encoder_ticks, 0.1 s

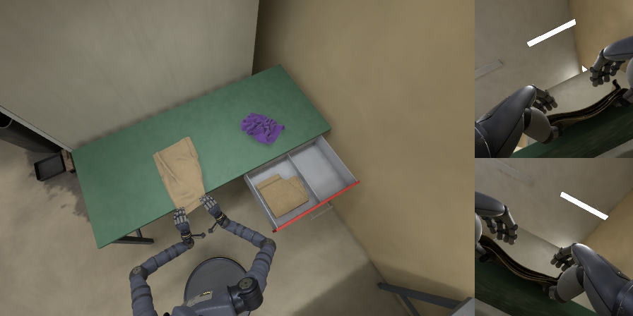R joints 28 38 -61 87 -118 -60 156, 598 -141 837, 93 37 7, -7 -1 100, 43, tips 15 19 124, 21 77 125, 4 77 125, -13 76 122, -27 79 109. L joints 53 16 -103 83 -80 -91 120, 582 -14 837, 99 -14 6, 7 1 -100, 36, tips 16 -23 124, 21 -73 125, 4 -75 125, -13 -74 122, -28 -76 109. Torso joints 554. Base. Camera 273 -229 2183, 35 -15 -92, -36 -93 1
2366,2481,1359,3039,709,1362,3821,43,15,19,124,21,77,125,4,77,125,-13,76,122,-27,79,109,2654,2234,882,2990,1136,1011,3414,36,16,-23,124,21,-73,125,4,-75,125,-13,-74,122,-28,-76,109,554,0,0,2048

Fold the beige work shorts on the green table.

2367,2481,1359,3038,709,1361,3822,46,15,16,124,21,78,125,4,78,125,-13,78,122,-27,80,109,2653,2234,881,2989,1135,1011,3415,47,15,-16,124,21,-78,125,4,-78,125,-13,-78,122,-28,-80,109,554,0,0,2048
